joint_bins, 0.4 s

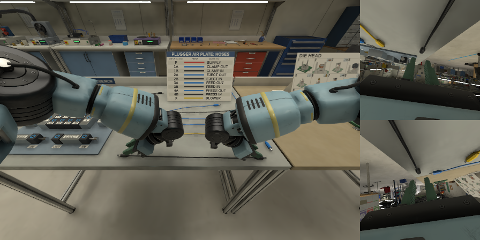R joints 138 23 -128 106 88 -110 -13, 471 -288 48, -2 -82 -57, 100 -3 0, 23. L joints 139 5 -129 94 97 -107 -14, 489 190 50, 1 82 -58, -100 2 1, 23. Torso joints 368. Base. Head -1 41. Camera 212 -1 428, 76 -1 -65, -1 -100 0

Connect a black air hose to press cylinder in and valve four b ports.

126 130 126 128 125 130 128 53 126 130 126 129 126 130 129 53 128 128 128 128 128 128
